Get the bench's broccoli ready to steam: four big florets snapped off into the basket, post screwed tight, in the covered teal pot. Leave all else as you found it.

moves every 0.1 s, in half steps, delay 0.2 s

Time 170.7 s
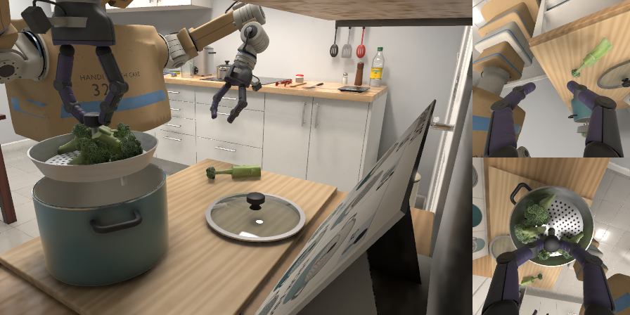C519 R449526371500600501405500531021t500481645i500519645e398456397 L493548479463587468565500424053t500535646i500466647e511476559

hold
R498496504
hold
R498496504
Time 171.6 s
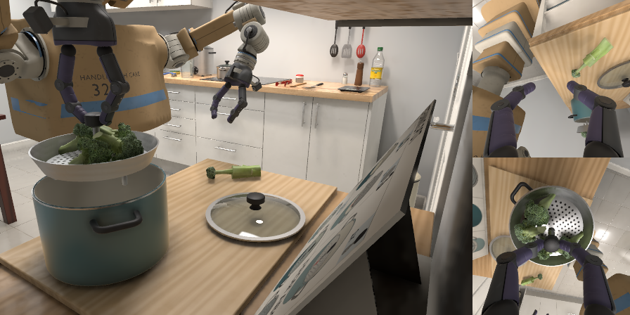C519 R449526371500600501405500531021t500481645i500519645e398456397 L493548479463587468565500424053t500535646i500466647e511476559

R500524504
R498534504
R498540502
R498544502
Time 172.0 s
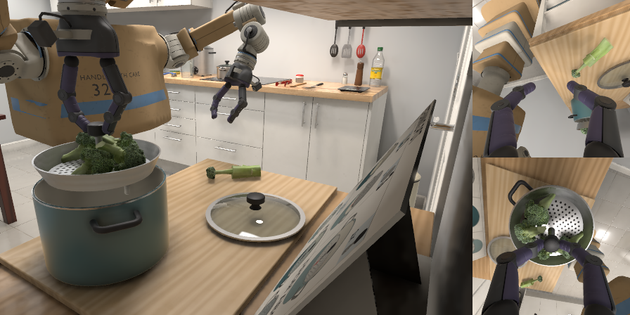C519 R449532371500600501405500531021t500481645i500519645e397458394 L493548479463587468565500424053t500535646i500466647e511476559

R498542502
R498540502
R496540502
R496542502
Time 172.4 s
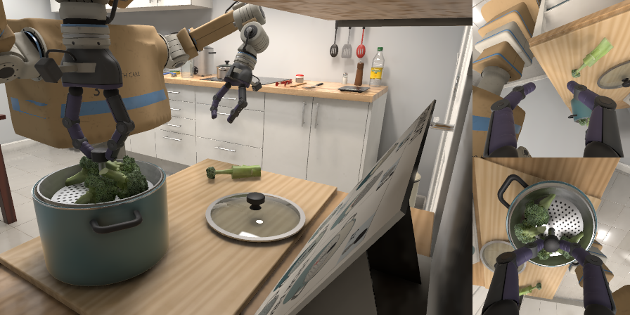C519 R450542371500600501405500531021t500481645i500519645e397463389 L493548479463587468565500424053t500535646i500466647e511476559

R498538502
R498536502e509532479
R498534504e509534479
R498528502
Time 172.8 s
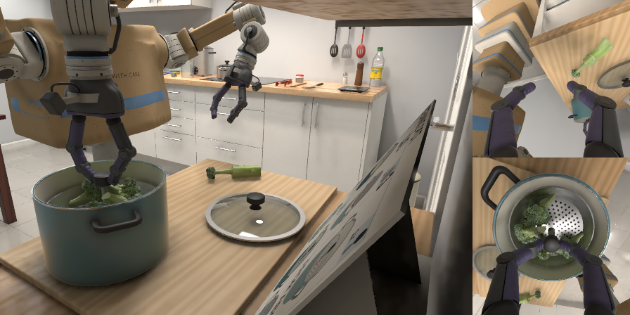C519 R450552371500600501405500531021t500481645i500519645e397468384 L493548479463587468565500424053t500535646i500466647e511476559

R498518502
R496512502
R498506502
R498502502
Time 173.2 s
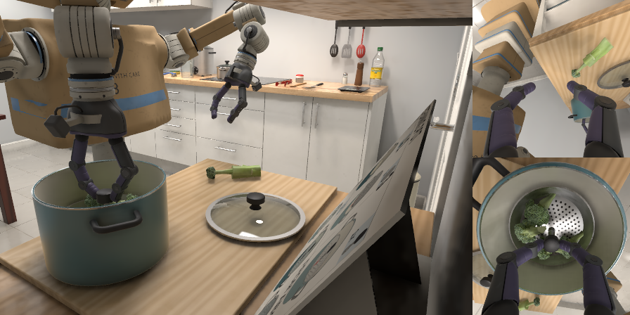C519 R449558371500600501405500531021t500481645i500519645e397472382 L493548479463587468565500424053t500535646i500466647e511476559

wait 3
R498498504t500512496i500481493
Rt500499500i500499500
Rt500498500i500502500
R498500502t500496500i500504500
Rt500493500i500508500
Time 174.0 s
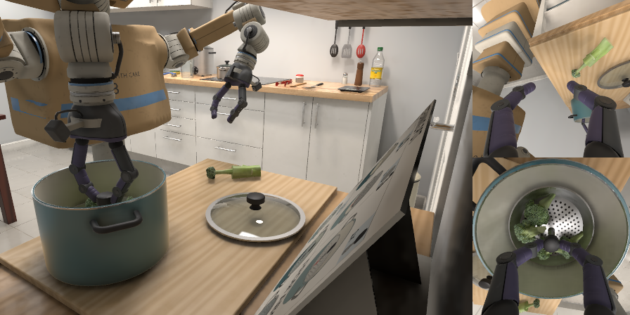C519 R449558371500600501405500531023t500480645i500520646e397473382 L493548479463587468565500424053t500535646i500466647e511476559

Rt500492500i500508500
Ri500506501
hold
R498492502t500499501
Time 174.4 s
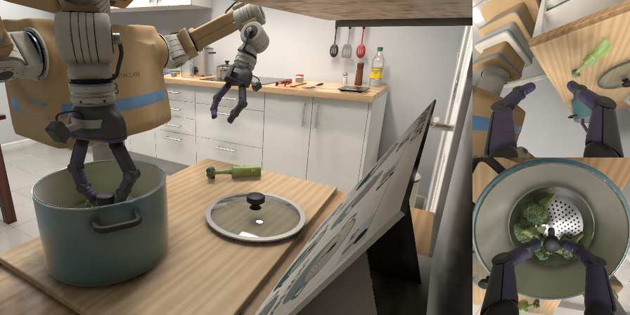C519 R449558371500600501405500531039t500472645i500527646e397473381 L493548479463587468565500424053t500535646i500466647e511476559

R498486502
R498476502
R500464502
R504454506498496500500
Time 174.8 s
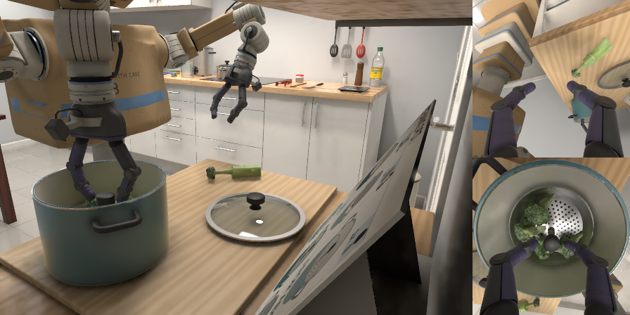C519 R449556371500600501405500531043t500470646i500529647e397471382 L493548479463587468565500424053t500535646i500466647e511476559

R509446509498490500500
R517444513498484498500t500495500i500505500
R529448518494474496500
R542462525492466497500
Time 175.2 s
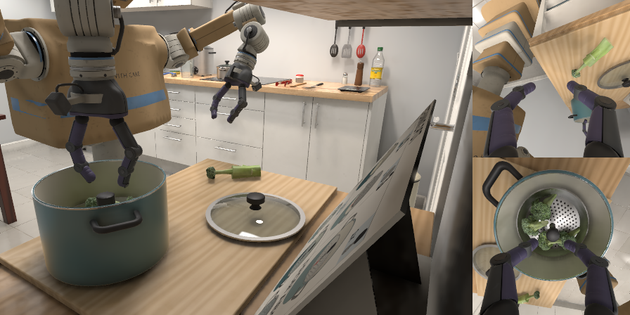C519 R452545373501600499403501524044t500469646i500530647e398466387 L493548479463587468565500424053t500535646i500466647e511476559

R552472530490458495500
R561480534490452495500
R563488536489448493500
R565498535487446493500
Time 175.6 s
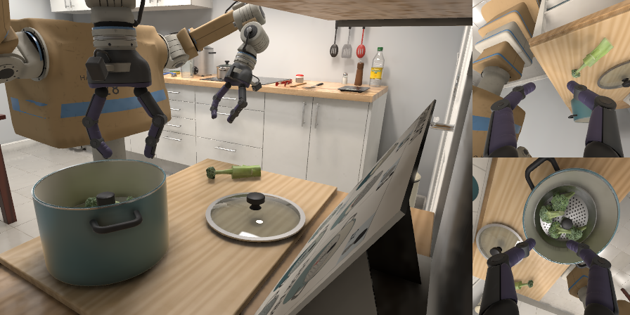C519 R463539378505600493400505494052t500465646i500534647e405462395 L493548479463587468565500424053t500535646i500466647e511476559

R565506535487446493500e540514523
R563514536489448493500e539522515
R563524534489448493500e539528511
R563532534487448491500e539530511
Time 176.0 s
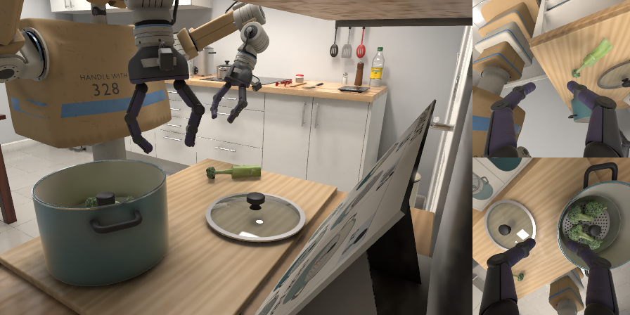C519 R477540385512599489410507458052t500465646i500534647e413464400 L493548480463587468565500424053t500535646i500466647e511476559

R565540533487448491500e541538509
R563546534487448491500e541542509
R563552534489448493500
R556550532489452493500
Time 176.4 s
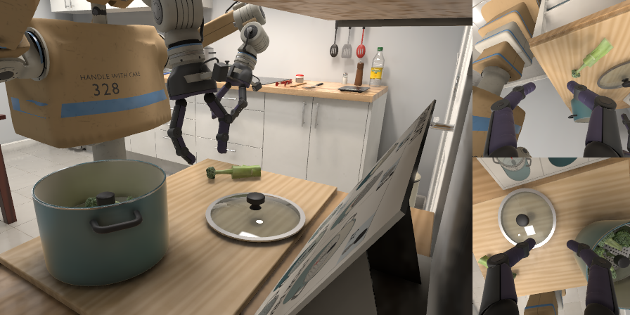C519 R492548392522597487434505425052t500465646i500534647e422471403 L493548480463587468565500424053t500535646i500466647e512475559

R548544527491458493500e533544510
R538532519494468494500e527542508
R523520510496480494500e517526507
R511512507498488496500
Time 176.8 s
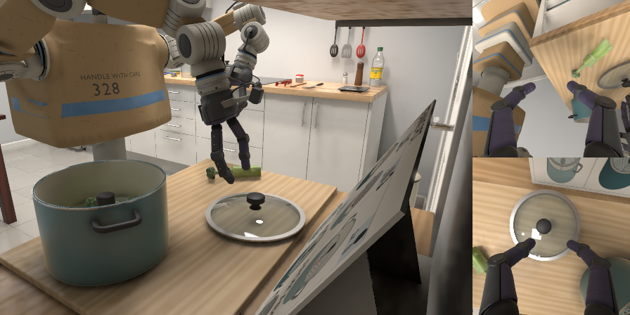C519 R504559399530595489463501407052t500465646i500534647e429479406 L493548480463587468565500424053t500535646i500466647e511475559

hold
R498498500
hold
R496498500
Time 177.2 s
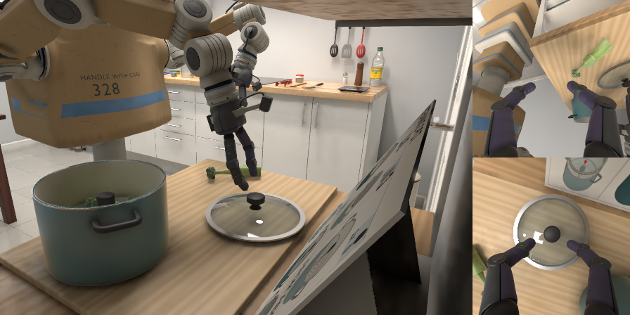C519 R507561400532594490470500405052t500465646i500534647e430481406 L493548480463587468565500424053t500535646i500466647e511476559

hold
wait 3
R494498498
R494498496
hold
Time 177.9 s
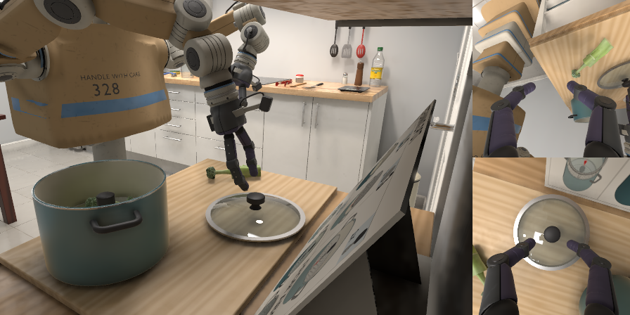C519 R507561400532594490470500405052t500465646i500534647e429481406 L493548480463587468565500424053t500535646i500466647e511476559

hold
hold
R498502500
R502510498
R506520498498498498500
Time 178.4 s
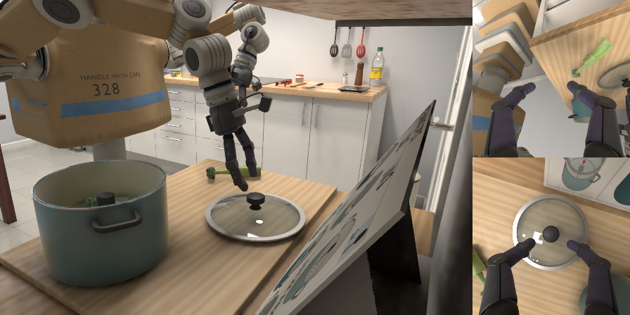C519 R507561400532594490470500405052t500465646i500534647e429481406 L493548480463587468565500424053t500535646i500466647e511476559

R508526495e516536501
R508526495
R506526496
R504518498
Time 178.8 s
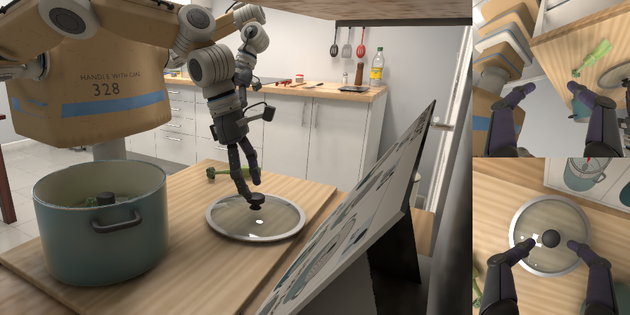C519 R509567399533594490471500404052t500465646i500534647e432486406 L493548480463587468565500424053t500535646i500466647e511476559

R502510500
R498502500500500500500
hold
hold
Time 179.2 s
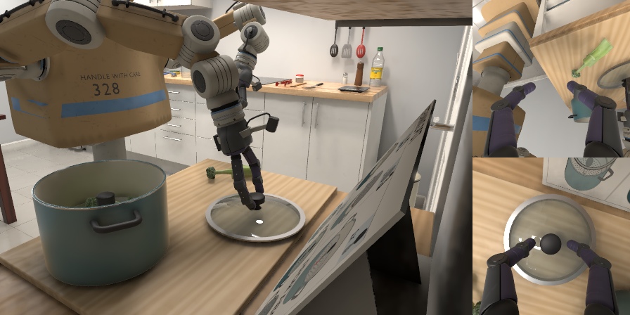C519 R511570398533594490470500404052t500465646i500534647e433489407 L493548480463587468565500424053t500535646i500466647e511476559

Rt500505500i500495500
hold
Rt500506500i500495500
Rt500506500i500495500
Rt500506500i500495500
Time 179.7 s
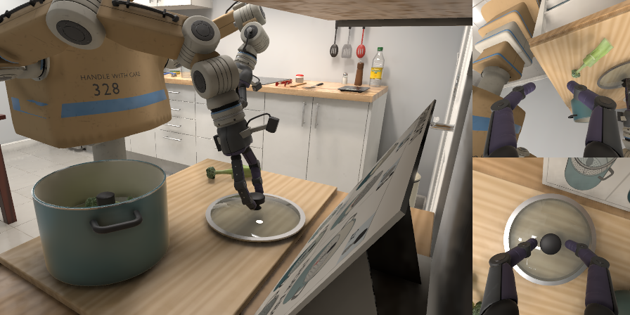C519 R511570398533594490470500404042t500471646i500529647e433489407 L493548480463587468565500424053t500535646i500466647e511476559

Rt500506500i500495500
Rt500501500i500495500
Ri500495500
Rt500502499i500499500
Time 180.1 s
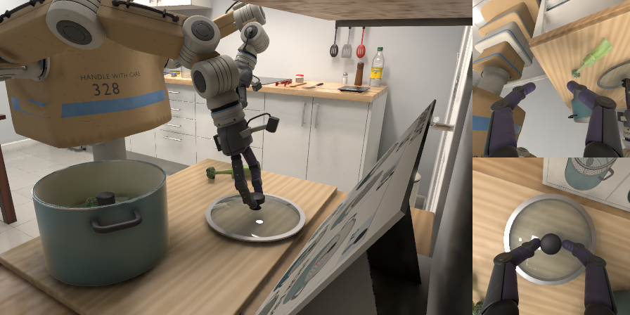C519 R511570399533594490470500404033t500475647i500524647e433489407 L493548480463587468565500424053t500535646i500466647e511476559

Rt500511497i500489497
Rt500520493i500477491
Rt500525490i500469485
Rt500523491i500469486
Rt500523491i500469486
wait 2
R496488500
R494478500
R488460501
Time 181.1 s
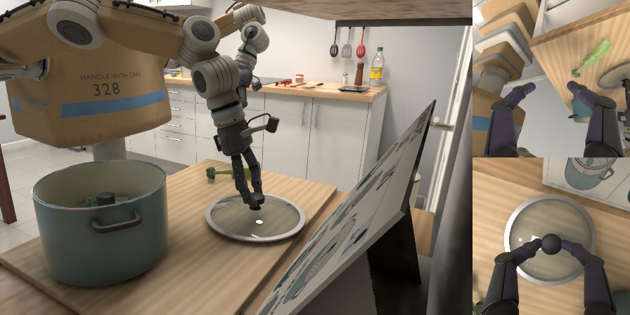C519 R511570398533594490470500405028t500478646i500522646e433489407 L493548480463587468565500424053t500535646i500466647e512476559

R480446501
R468430504
R458422505
R450422504500498500500
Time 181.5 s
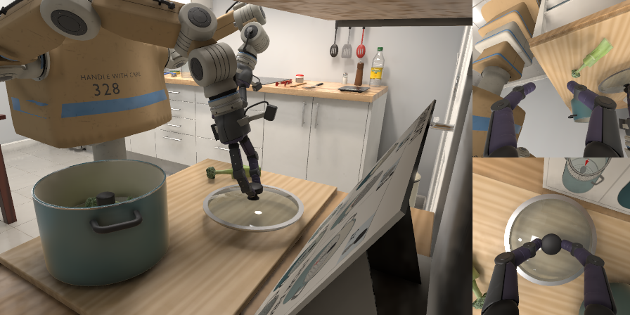C519 R508561399533594489470500404028t500478646i500522646e429481405 L493548480463587468565500424053t500535646i500466647e511476559

R446424502
R440428496502498502500
R435436491502498502500
R428444479500498502500
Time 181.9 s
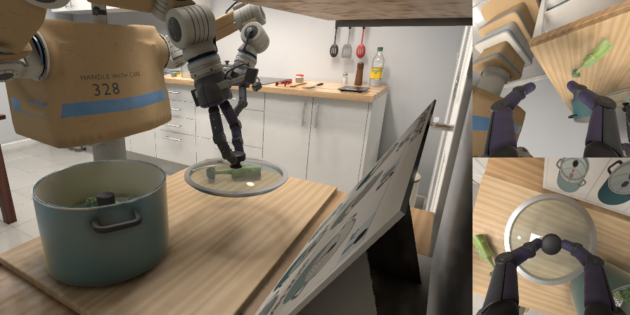C519 R496543399534594490472500404028t500478646i500522646e418469400 L493548480463587468565500424053t500535646i500466647e511476559

R424452472500496500500
R421466462
R421478458500498502500
R420486452500496502500
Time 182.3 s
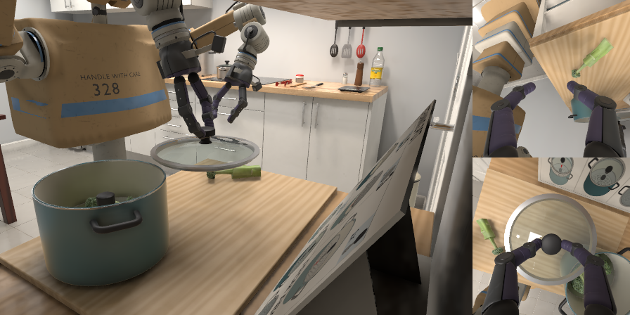C519 R483534394534593490474500404028t500478646i500522646e402463392 L493548480463587468565500424053t500535646i500466647e512476559

R422490450
R422492450500498502500
R424492451500496502500
R429496455
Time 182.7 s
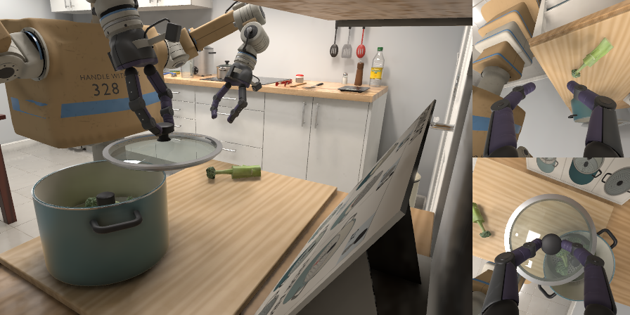C519 R466532383534594491476500403028t500478646i500522646e385464383 L493548479463587468565500424053t500535646i500466647e512476559

R435500461500498502500
R452506469500498502500
R468508480
R481508489
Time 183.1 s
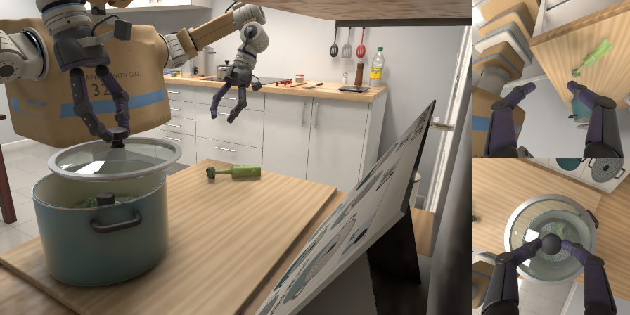C519 R451533373534594492478500402028t500478646i500522646e372468379 L493548479463587468565500424053t500535646i500466647e512476559

R492506499
R496502502
hold
hold
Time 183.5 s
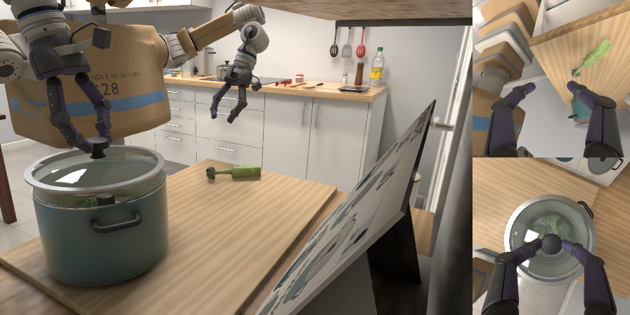C519 R448535371533594492478500402028t500478646i500522646e370470377 L493548479463587468565500424053t500535646i500466647e512476559

hold
hold
hold
R500494504
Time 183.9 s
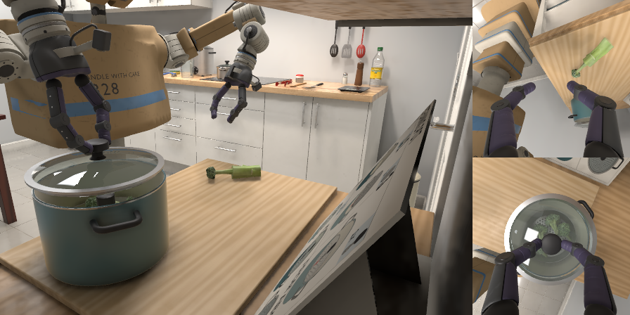C519 R448535371533594492478500402028t500478646i500522646e370470377 L493548479463587468565500424053t500535646i500466647e511476559

R502494506
hold
hold
R498494504
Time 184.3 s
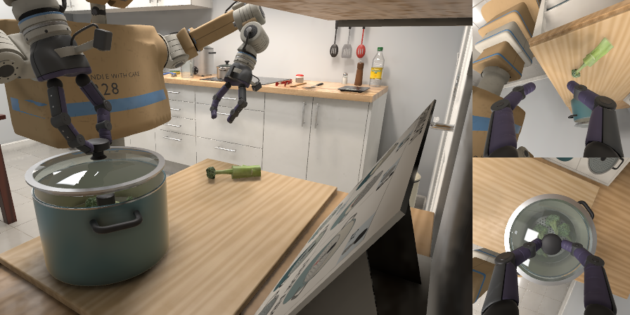C519 R449535371533594492478500402028t500478646i500522646e371470378 L493548479463587468565500424053t500535646i500466647e511476559

hold
hold
R498498502
R498502502e502498502
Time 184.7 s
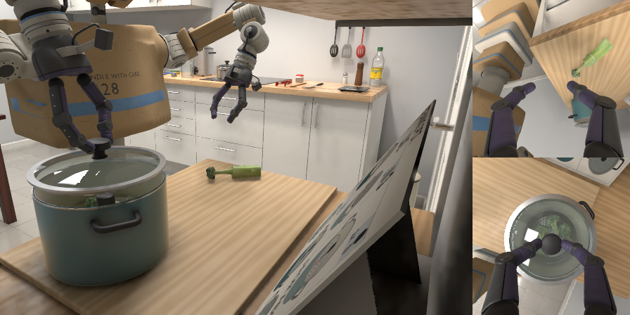C519 R449535371533594492478500402028t500478646i500522646e371470378 L493548479463587468565500424053t500535646i500466647e512476559

R498508502e502500500
R498512504e504506496
R498514504e504508494
R498512502e504506496
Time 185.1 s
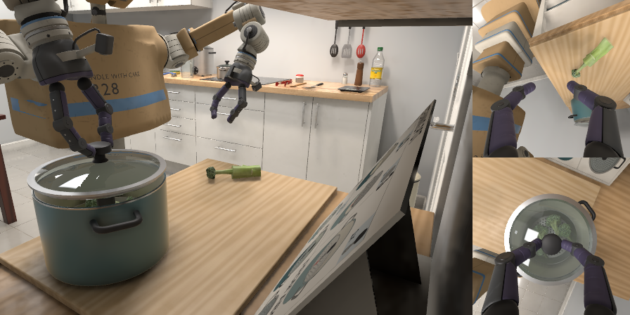C519 R449538371533594492478500402028t500478646i500522646e371470377 L493548479463587468565500424053t500535646i500466647e511476559

R498508502
R498504504
hold
hold
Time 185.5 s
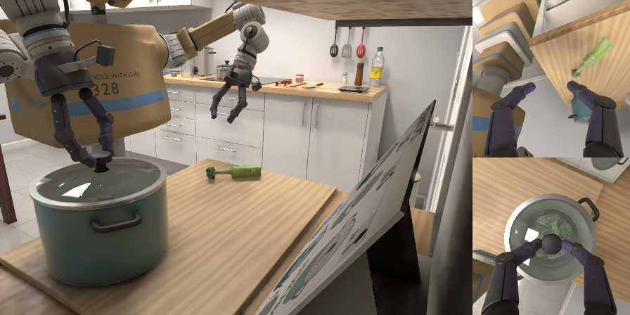C519 R449541371533594492478500402028t500478646i500522646e371471377 L493548479463587468565500424053t500535646i500466647e512476559

R498496502
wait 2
R498498502t500514496i500480493
Rt500502499i500496499
Rt500498500i500502500
Rt500496500i500503500
Rt500492500i500507500
Rt500491500i500509500
Rt500494500i500506500
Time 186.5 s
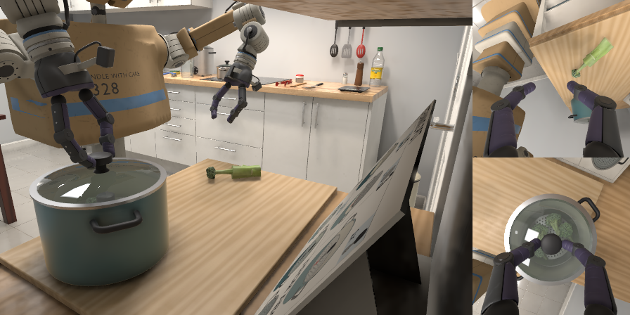C519 R449541371533594492478500402037t500473646i500526647e371471376 L493548479463587468565500424053t500535646i500466647e512476559

Rt500498500
R498494504
R494486504
R490476507
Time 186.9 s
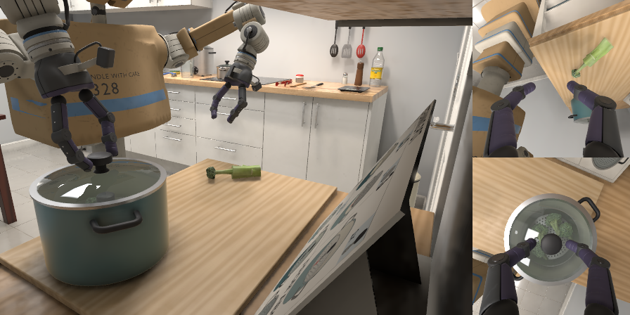C519 R449541371533594492478500402049t500467646i500532647e371471376 L493548479463587468565500424053t500535646i500466647e512476559

R485462511
R480452522t500491500i500510500
R475450538t500490500i500511500
R472452554t500491500
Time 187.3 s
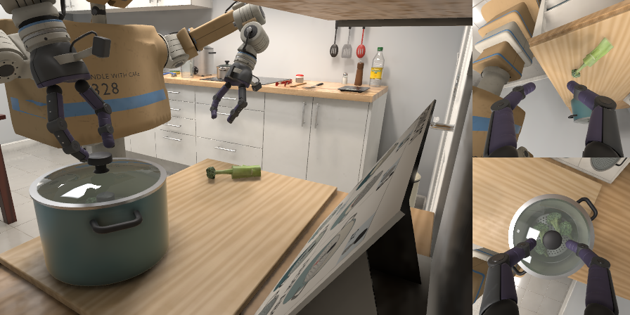C519 R446534373534594492478500402052t500465646i500534647e368469378 L493548479463587468565500424053t500535646i500466647e512476559

R471458566
R471464574
R472470576e487474521
R475476566e489476521
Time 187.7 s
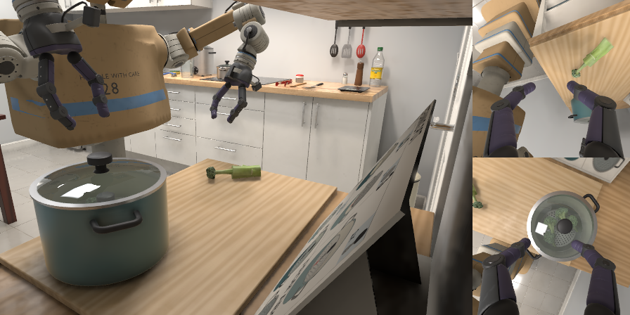C519 R440525387534594492478499402070t500456646i500543647e363465381 L493548479463587468565500424053t500535646i500466647e512476559

R483482547
R490488529
R495494512
hold
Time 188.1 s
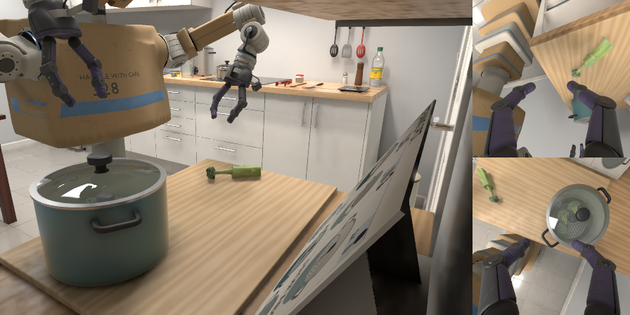C519 R436521397534594491478499402070t500456646i500543647e361461385 L493548480463587468565500424053t500535646i500466647e512476559

hold
hold
hold
hold
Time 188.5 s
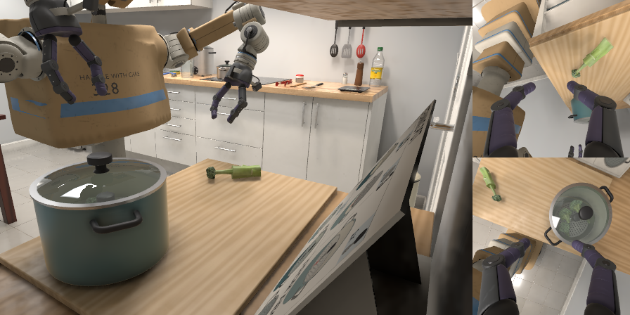C519 R436521397533594492478500402070t500456646i500543647e361461385 L493548479463587468565500424053t500535646i500466647e512476559

hold
hold
hold
hold
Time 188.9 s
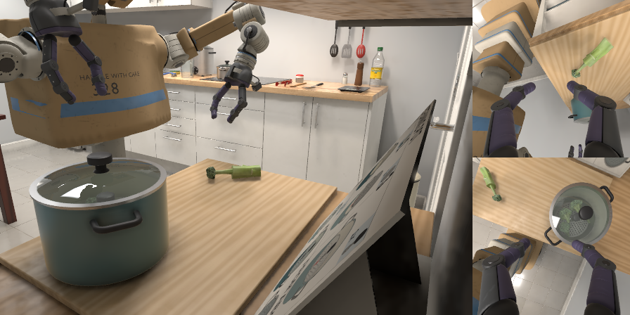C519 R436521397533594492478500402070t500456646i500543647e361461385 L493548479463587468565500424053t500535646i500466647e512476559

hold
hold
hold
hold
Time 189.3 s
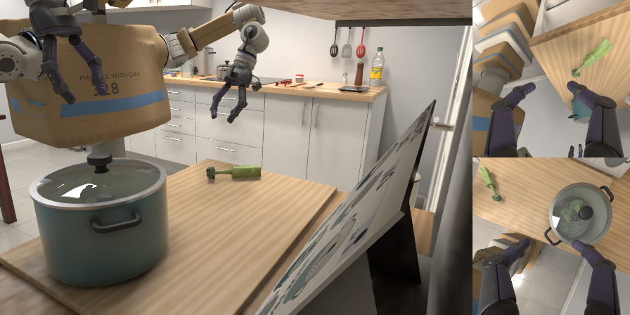C519 R436521397533594492478500402070t500456646i500543647e361461385 L493548479463587468565500424053t500535646i500466647e512476559

done
